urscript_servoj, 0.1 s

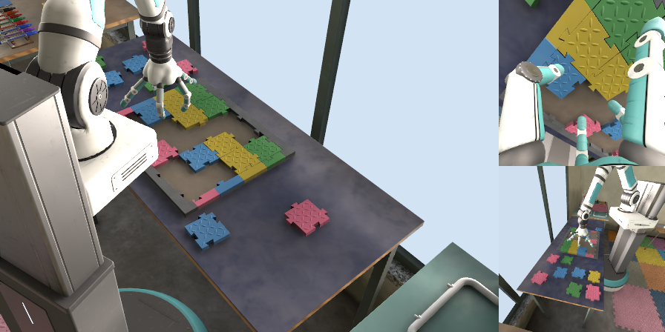R joints -18 36 119 -1 23 136, 520 141 71, 1 0 -100, -45 -89 -1, 97, tips 0 -57 147, 111 -36 131, 33 46 147, -33 46 146, -112 -37 129. Torso joints 732. Base. Camera -363 -617 938, 63 34 -70, 50 -86 3
servoj([-0.3150, 0.6236, 2.0742, -0.0164, 0.4083, 2.3695])
rq_move(99)
set_thumb([0.000, -0.057, 0.147])
set_index([0.111, -0.036, 0.131])
set_middle([0.033, 0.046, 0.147])
set_ring([-0.033, 0.046, 0.146])
set_little([-0.112, -0.037, 0.129])
set_torso([0.732])
set_base([0.000, 0.000, 0.0000])

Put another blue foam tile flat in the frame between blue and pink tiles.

servoj([-0.3160, 0.6250, 2.0723, -0.0163, 0.4094, 2.3698])
rq_move(98)
set_thumb([0.000, -0.056, 0.147])
set_index([0.114, -0.037, 0.128])
set_middle([0.033, 0.045, 0.147])
set_little([-0.113, -0.037, 0.129])
set_base([0.001, 0.007, 0.0001])
